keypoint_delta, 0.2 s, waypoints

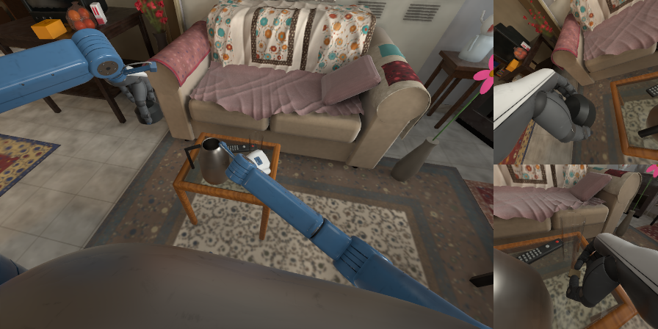R 1 719 591, -28 89 37, 80 1 60, 8, tips 25 45 154, 25 84 157, 9 64 89, -14 60 80, -31 59 73. L -366 444 642, 0 100 0, 22 0 -98, 83, tips 22 -13 177, 30 -117 178, 6 -118 178, -18 -112 172, -39 -127 155. Camera 764, 0 76 65, 100 0 0

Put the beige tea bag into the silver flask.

R493409505502502493487502487t500504498i501497498m500500500r500500500l501500500 L500500500498500516505499488t502465495i499519498m501512498r500500500l500500500
